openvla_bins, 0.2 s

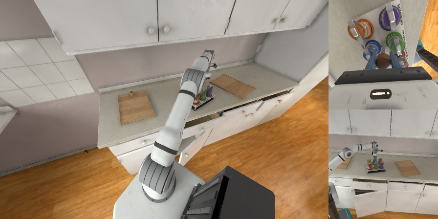R 293 -204 895, -1 69 72, 38 67 -64, 36. Base. Head -55 46. Camera 655, 0 -69 -72

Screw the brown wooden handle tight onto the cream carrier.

128 128 128 128 185 186 59 128 128 128 128 128
